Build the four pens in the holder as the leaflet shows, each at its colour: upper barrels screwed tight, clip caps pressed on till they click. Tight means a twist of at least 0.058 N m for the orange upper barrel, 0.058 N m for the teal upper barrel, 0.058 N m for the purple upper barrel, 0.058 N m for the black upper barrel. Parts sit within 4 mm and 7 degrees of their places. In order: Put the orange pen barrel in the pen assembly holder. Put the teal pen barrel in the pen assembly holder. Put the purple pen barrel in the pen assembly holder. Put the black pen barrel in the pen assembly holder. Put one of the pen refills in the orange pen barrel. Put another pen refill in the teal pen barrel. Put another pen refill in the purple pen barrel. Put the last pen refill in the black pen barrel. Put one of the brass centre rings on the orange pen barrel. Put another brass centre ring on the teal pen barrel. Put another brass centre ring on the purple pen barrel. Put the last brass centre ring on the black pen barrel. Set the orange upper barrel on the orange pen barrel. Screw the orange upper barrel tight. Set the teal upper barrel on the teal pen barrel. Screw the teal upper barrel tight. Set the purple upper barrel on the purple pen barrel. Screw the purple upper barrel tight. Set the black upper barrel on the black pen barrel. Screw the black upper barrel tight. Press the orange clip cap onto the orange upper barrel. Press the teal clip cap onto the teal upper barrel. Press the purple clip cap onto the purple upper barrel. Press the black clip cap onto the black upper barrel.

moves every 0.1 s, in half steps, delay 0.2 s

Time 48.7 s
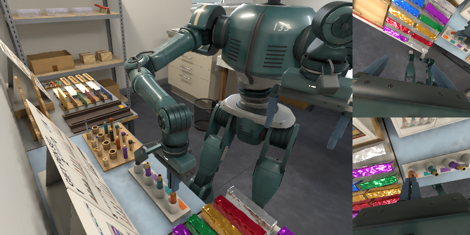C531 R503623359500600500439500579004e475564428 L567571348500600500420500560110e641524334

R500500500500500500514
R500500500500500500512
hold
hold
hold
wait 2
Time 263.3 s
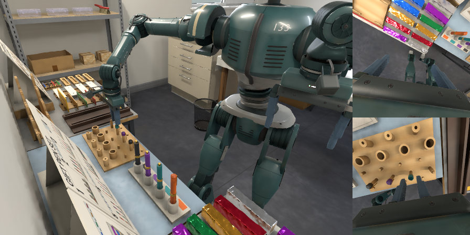C531 R442630455500600500442500582028e464543518 L567571348500600500420500560110e641524334

hold
R500514500
R500526500
R500524500
R500516500
hold
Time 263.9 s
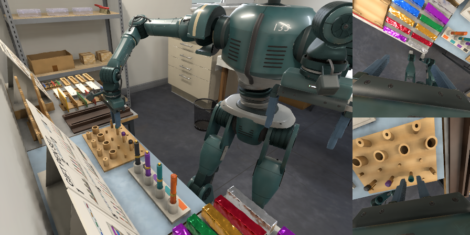C531 R442634455500600501442500582028e464545517 L567571348500600500420500560110e641524334

hold
R500500500500500500472
hold
hold
hold
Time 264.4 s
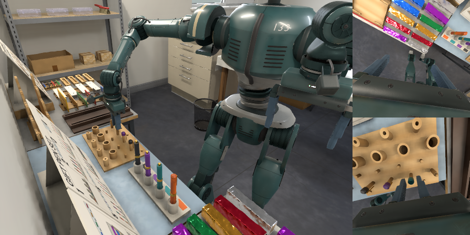C531 R442636455500600501443500582021e464545517 L567571348500600500420500560110e641524334

hold
hold
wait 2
R500478500
R500454498
R503426492
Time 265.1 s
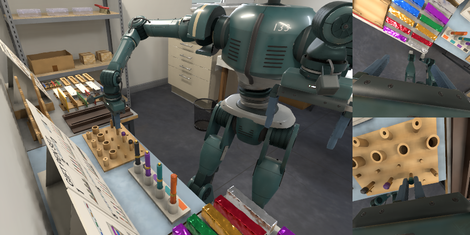C531 R442634455500600501442500582015e464544517 L567571348500600500420500560110e641524334

R509412485
R522414465500498500500
R534428445
R544446428
R550458417
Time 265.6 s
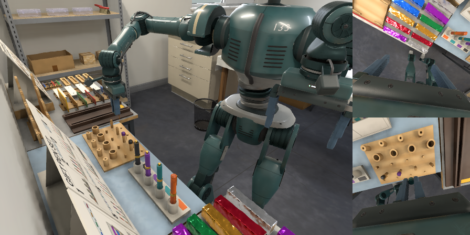C531 R447613448500600500442500581015e464541518 L567570348500600500420500560110e641524334

R551470411500498500500e465530427
R553478412
R554482410
R554484410
R554484410498498500500
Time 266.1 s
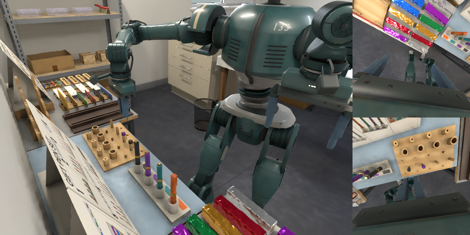C531 R461605424500600501441499581015e456550499 L567571348500600500420500560110e641524334

R553484412
R554484410
R553484412500498500500
R553484412
R553488412
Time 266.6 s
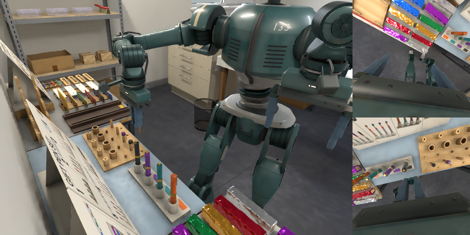C531 R476600400500600500440500580015e455556471 L567571348500600500420500560110e641524334

R553492414
R550498417498498500500
R542508428
R534518445
R520522465
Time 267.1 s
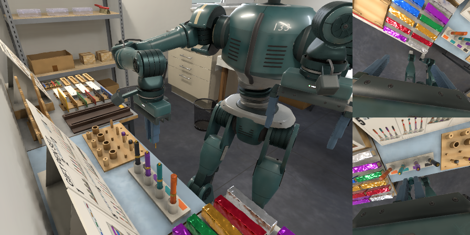C531 R490599377500600500439500579015e462557445 L567571348500600500420500560110e641524334

R509524483
R503518494
R502510498
R500504500
hold
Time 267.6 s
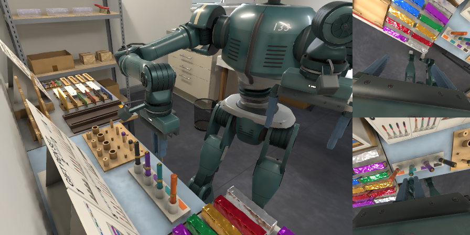C531 R493604372500600500439500579015e464559441 L567571348500600500420500560110e641524334

hold
R500512500
R502522500
R500526500
R498524500
R498522500
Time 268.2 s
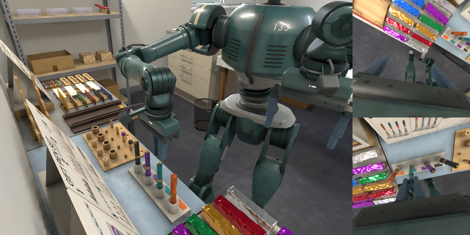C531 R493607372500600500439500579015e465561441 L567571348500600500420500560110e641524334

R498518500
R500516500
R500514500
R500514500
R500518500502500500500
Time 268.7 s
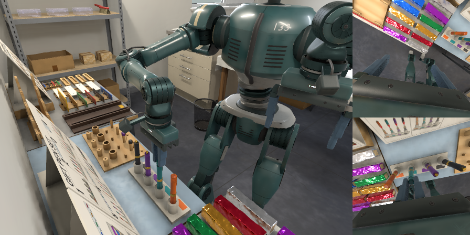C531 R493613372500600500439500579015e465563442 L567571348500600500420500560110e641524334

hold
hold
hold
hold
R499514504
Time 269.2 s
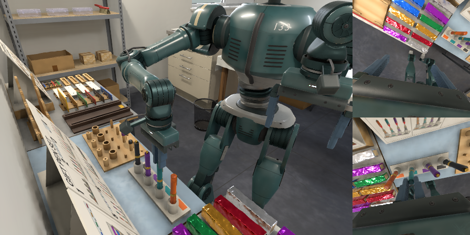C531 R493613372500600500439500579015e465563441 L567570349500600500420500560110e641524334

R499500504
R500486502
R500482500
hold
hold
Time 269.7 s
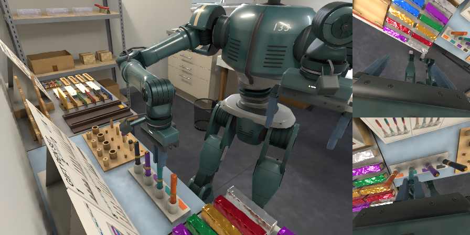C531 R493611372500600500439500579015e465562441 L567571348500600500420500560110e641524334

hold
hold
hold
hold
hold
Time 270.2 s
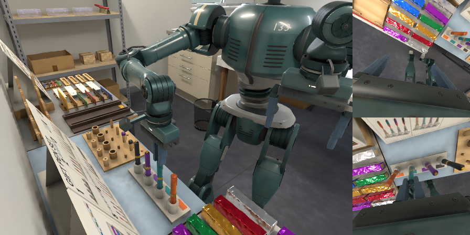C531 R493611372500600500439500579015e465562441 L567570348500600500420500560110e641524334

hold
R500508502
R500516502
R498514500
hold
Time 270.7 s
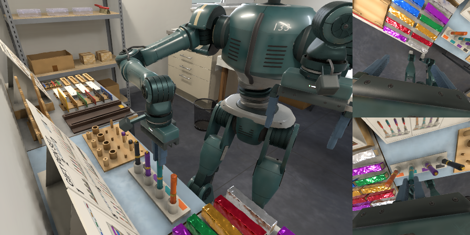C531 R493612372500600500439500579015e465563441 L567571348500600500420500560110e641524334

hold
hold
R500500502500500500515
R500500502500500500513
hold
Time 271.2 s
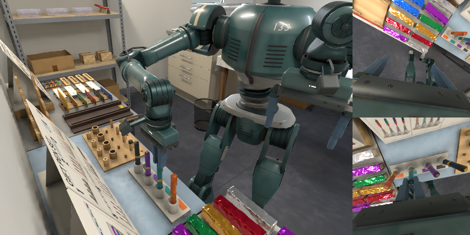C531 R493613372500600500439500579016e465563442 L567571348500600500420500560110e641524334

hold
hold
hold
R500478500
R497456504
R486440522
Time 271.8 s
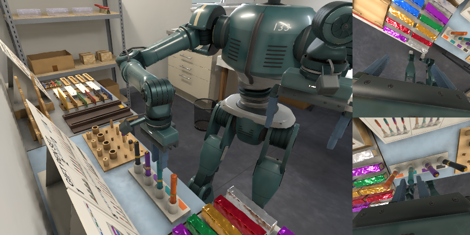C531 R493612373500600500439500579028e465562441 L567571348500600500420500560110e641524334

R474440546
R460468568500502500500
R451500585
R448524591
R449532589502502500500
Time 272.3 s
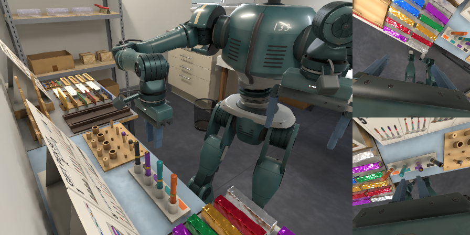C531 R486600384500600500440500580028e458557456 L567571348500600500420500560110e641524334

R449536589
R449538587500502500500
R449540587
R449538585500502500500
R449538585
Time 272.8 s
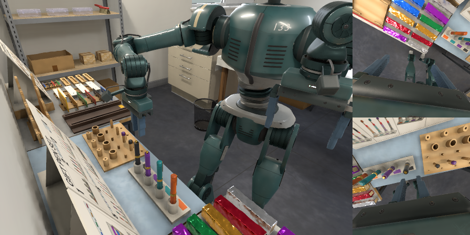C531 R472610408500600500441500581028e455557484 L567571348500600500420500560110e641524334

R449540587
R451542585500502500500
R454544580
R461542566
R471540552
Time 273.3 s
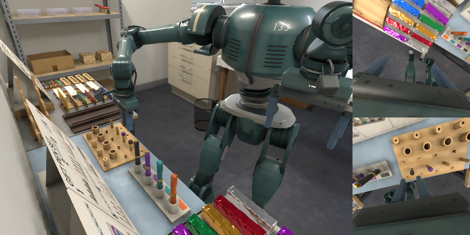C531 R458621431500600500442500581028e459551506 L567571348500600500420500560110e641524334

R482534534
R489528520
R495518507
R498510502
hold
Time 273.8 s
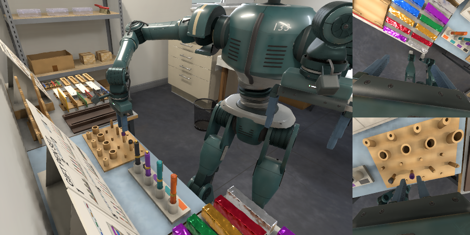C531 R452630442500600500442500582028e461549511 L567571348500600500420500560110e641524334

hold
hold
R500514498
R500526498
R502524500
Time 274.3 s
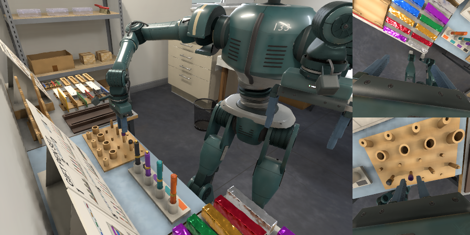C531 R452632442500600500442500581028e461550511 L567570348500600500420500560110e641524334

R500516500
R500508500
hold
hold
R500500500500500500472
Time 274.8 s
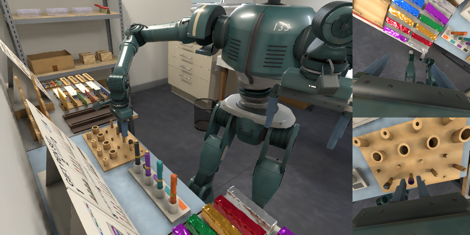C531 R452636441500600500442500581028e461551510 L567571348500600500420500560110e641524334

hold
hold
hold
hold
hold
hold
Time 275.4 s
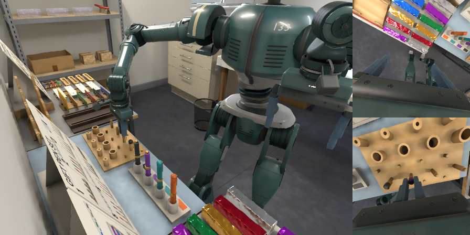C531 R452636442500600500442500582015e461551510 L567571348500600500420500560110e641524334

hold
R500478500
R500452500
R503424496
R508408487
R518408466
R529420446502498498500
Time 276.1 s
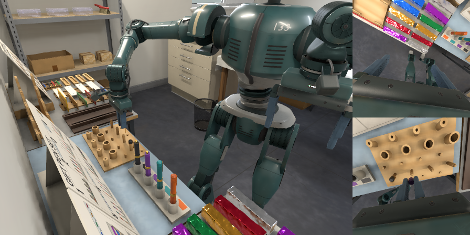C531 R453620440499600499442500581015e461547512 L567571348500600500420500560110e641524334

R538436427
R544452418500498500500
R547466411e475522409
R550476407500498500500
R550482405
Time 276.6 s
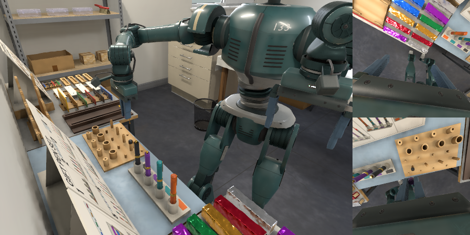C531 R463604421500600500441500581015e456552495 L567571348500600500420500560110e641524334

R550486407500498500500
R550490407
R549494411498498500500
R543500424
R535504437
